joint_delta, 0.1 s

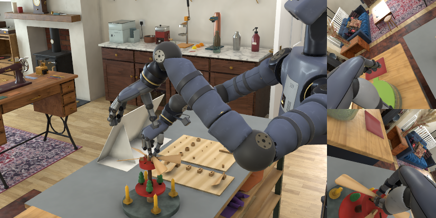R joints 50 36 -58 102 36 -67 28, 590 -119 246, 11 -7 -99, 89 45 7, 0, tips 15 35 124, 17 52 126, 6 44 67, -10 42 60, -21 40 54. L joints 80 41 -46 91 68 -93 19, 610 225 521, 0 0 -100, -94 34 0, 96, tips 15 12 123, 21 -106 124, 4 -106 125, -13 -107 122, -28 -104 102. Torso joints 908. Base. Camera 511 1235 930, 2 -94 -35, -100 -1 -3

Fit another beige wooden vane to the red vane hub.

R500507506489538521473500t501504499i501496498m500500500r500500500l500500500 B500500500
